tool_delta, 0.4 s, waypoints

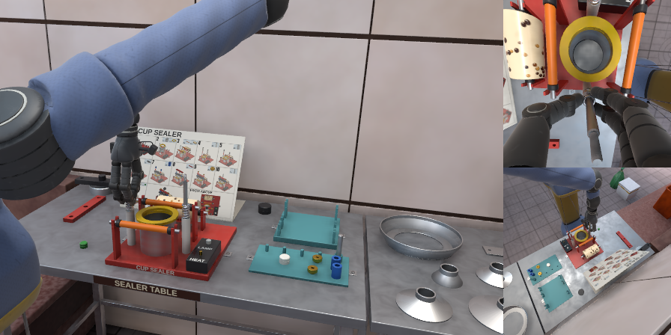R -328 489 1156, 0 100 -4, -22 -4 -97, 10, tips 0 -18 176, 15 15 179, -15 15 178. Base. Camera 659, 1 32 95, 100 -4 0

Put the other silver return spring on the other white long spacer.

R500501472500500500520t500487500i500514500m500514500 B500500500
